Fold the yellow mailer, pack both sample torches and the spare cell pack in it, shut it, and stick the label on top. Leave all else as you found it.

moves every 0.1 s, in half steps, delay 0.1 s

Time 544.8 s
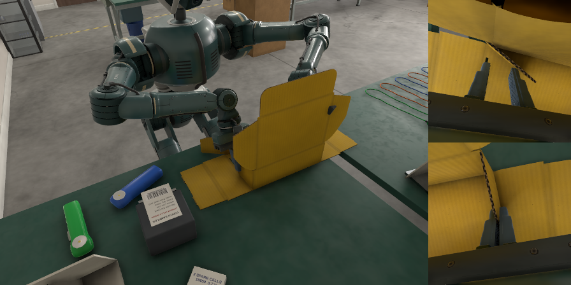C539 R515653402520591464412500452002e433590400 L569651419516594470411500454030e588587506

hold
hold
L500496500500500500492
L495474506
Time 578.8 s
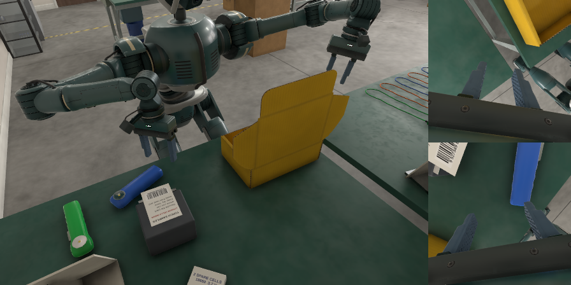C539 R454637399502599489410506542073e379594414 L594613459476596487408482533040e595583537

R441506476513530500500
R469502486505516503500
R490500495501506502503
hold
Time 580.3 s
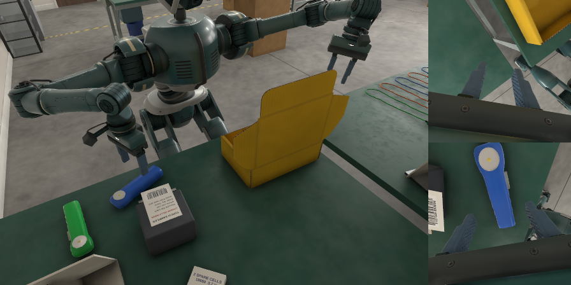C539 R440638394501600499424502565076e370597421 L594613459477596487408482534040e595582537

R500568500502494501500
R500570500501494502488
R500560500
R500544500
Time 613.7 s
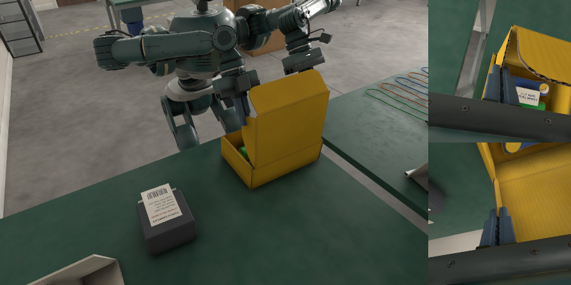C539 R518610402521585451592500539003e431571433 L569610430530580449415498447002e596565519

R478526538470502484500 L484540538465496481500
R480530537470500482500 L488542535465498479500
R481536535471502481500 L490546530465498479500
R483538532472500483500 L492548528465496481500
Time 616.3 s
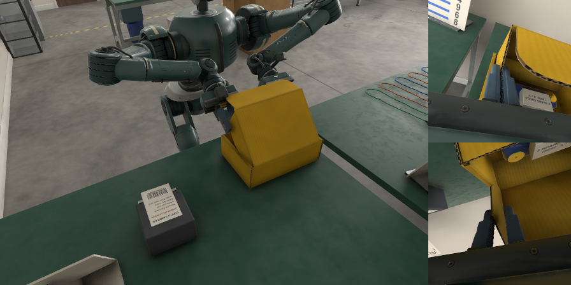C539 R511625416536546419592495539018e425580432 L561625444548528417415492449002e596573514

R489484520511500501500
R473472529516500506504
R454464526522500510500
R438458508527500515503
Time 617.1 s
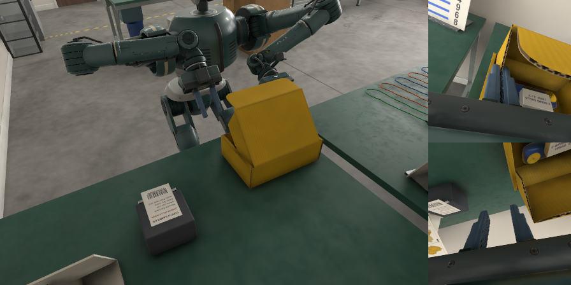C539 R496613418529570435593496538033e405576440 L561625444548528417415493449002e596573514

R505454494502436543500e510474505
R512464507495422545506e518478499
R516466512493416546500e524480495
R516466512492416544506e530480495
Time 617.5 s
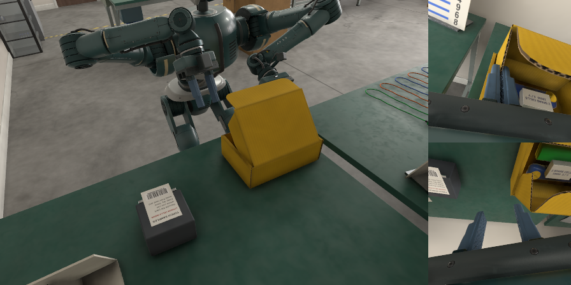C539 R494600415527585454564520574046e406571442 L561625444548528417415492449002e596572514

R514466511493414546500e534478494
R516468510495416545507e542476494
R520468513495416545500e552474493
R536478516499428540500e566474491
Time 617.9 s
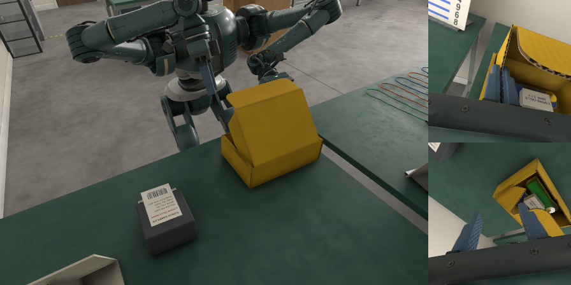C539 R497593417522591466498535594059e414566440 L561625444548528417415493449002e596573514

R568502524513454529500e592476487
R590524529523478522500e615484486
R602534532526492517500e622494490
R597534531525498515503e618502498
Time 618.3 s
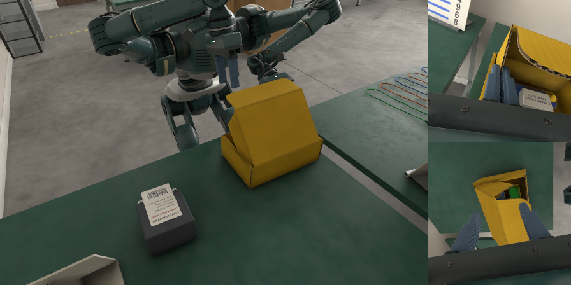C539 R511592423510598481455522587059e433561438 L561625444548528417415493449002e596573514

R586534529524500511500
R568536524519502509500
R538542516
R512546511502500501500 L505502496502498501516
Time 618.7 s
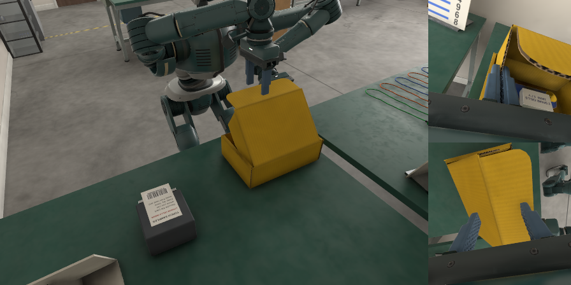C539 R529600429500600499454501589062e456563438 L561625444548528417415492449002e596573514

R500546506
R497536505 L499498504504498501516
R499520502 L489488524509498503500
L489478545514498506505
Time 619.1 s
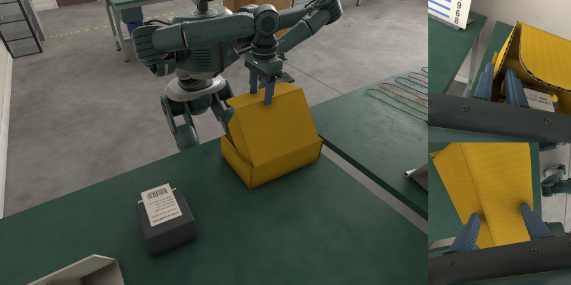C539 R531609431500600500454500589062e457567436 L561625444548530418415493448022e596572514

L508472562522500510500e529466562
L537466560529500514500e544464599
L561454538534498517503
L568448517535498519500
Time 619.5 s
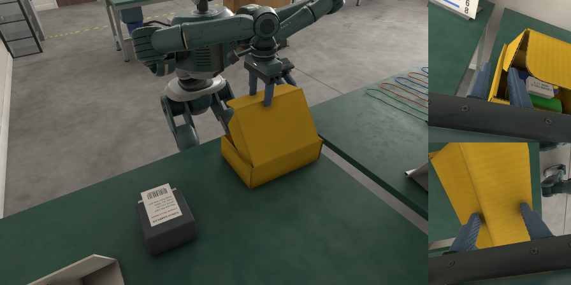C539 R531610431500600500454500589062e457567436 L563619456545546424416495447027e602566527

L552454505528500517500
L532466501518500511500
L515484500509500503500
hold
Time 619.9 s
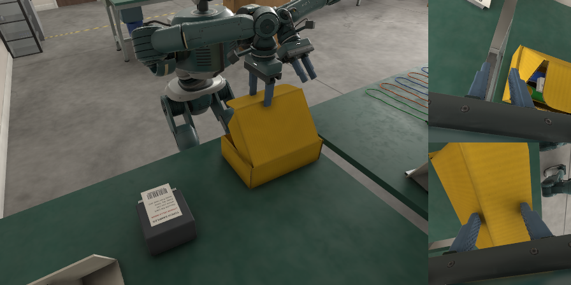C539 R531610431500600500454500589062e457567436 L575610458539566436416496446030e608565545

hold
R501516498493500496500
R503532497485502492503
R503542495483502491500
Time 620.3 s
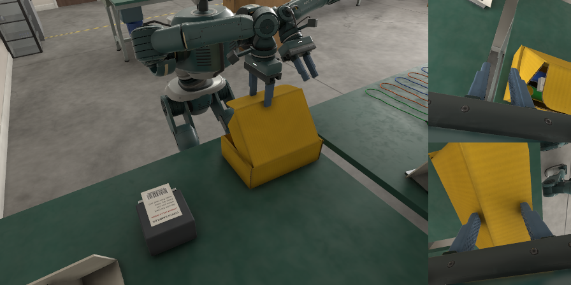C539 R531611431501600498454502589063e456567436 L575609458539567437416497446030e608565545

R505542494484500490505
R505542490490500495500
R507540488496500499503
R507542488
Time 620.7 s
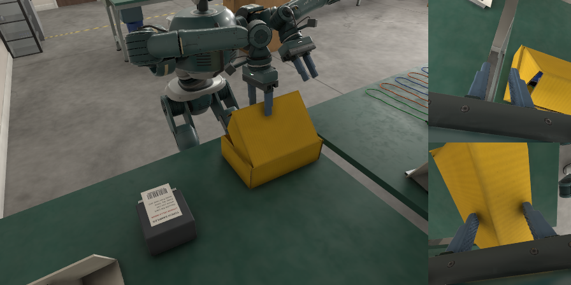C539 R531619430507599487455515588069e453570434 L575609459539567437416497445030e608565545

R505540490498500499503
R503540495492500494500e495506497
R500540500484500490500
R497536505480500489500
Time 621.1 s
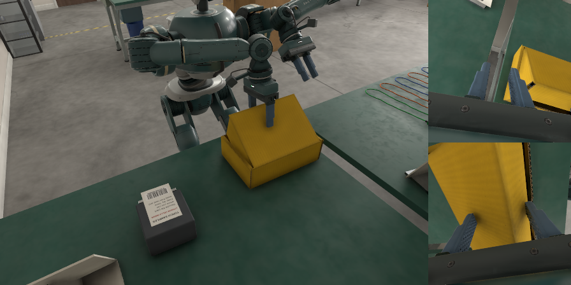C539 R532628428508598485455517588076e453573433 L575609458539567437416497445030e608565545

R497534505481500491500 L501500498
R499522502
R500510500498500499500
hold
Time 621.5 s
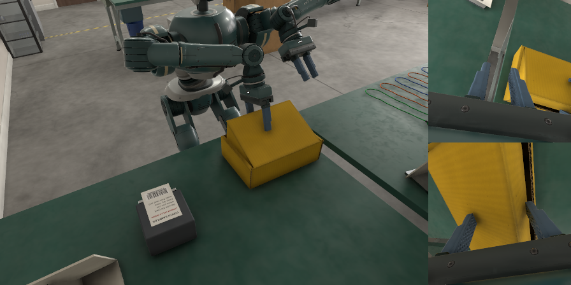C539 R532633429515595472457532584077e450573433 L575609458539567437416497445030e608565545

hold
R496510507507500504513
R489518520512500507527
R487522525517500509500
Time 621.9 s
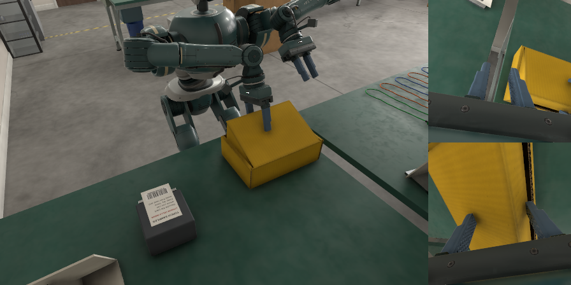C539 R531634430514595473457531585082e450573433 L575609458539567437416497445030e608565545

R485520527520500511518
R488520522520500511500
R491524517517500509500
R493524512515500508500
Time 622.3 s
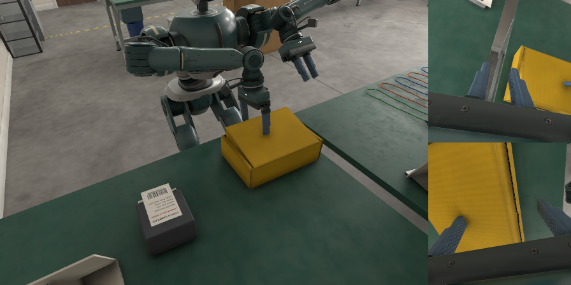C539 R529637434509598483455519587110e450575432 L575609458539567437416497445030e608565545

R495522510511500507500
R497514505507500504500
hold
R499508502502500501500
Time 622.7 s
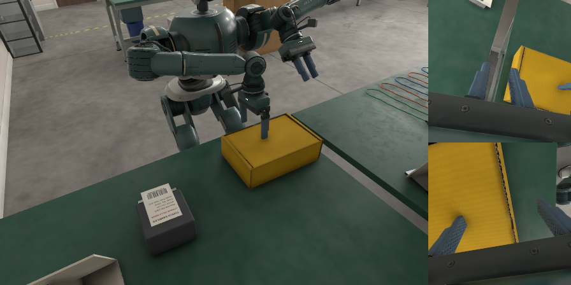C539 R528641436505599491455510589110e451578431 L575609458539567437416497445030e608565545

hold
R497502503
R497480505
R492452502502500501494
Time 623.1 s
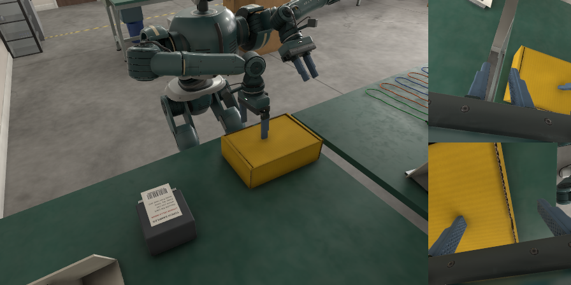C539 R528641436505599491455511589110e451578431 L575609458539567437416497445030e608565545

R468430484498500499500
R439428464493502496488
R412444443488502493500e398480508
R393464428486502494487e378496512
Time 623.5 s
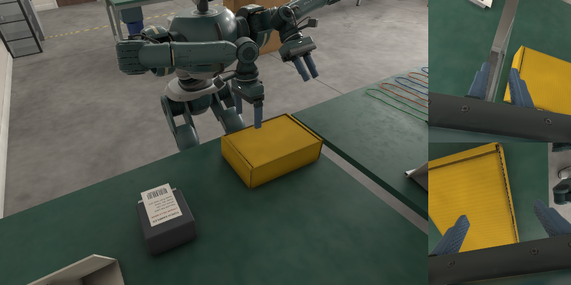C539 R523630435505599490455512589100e443573432 L576609458539567437416497445030e608565545

R385474422483502493500e374512519
R384474420483502493487
R387472421483502493500
R384472420481502493486
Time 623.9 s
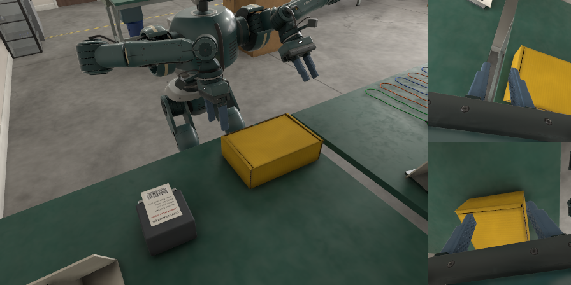C539 R496621417512597477458526587074e415575436 L575609458539567437416497446030e608565545

R384472420481502493500
R384474420481504493486e416538548
R386478419481504491500e424538552
R393490421476502490495
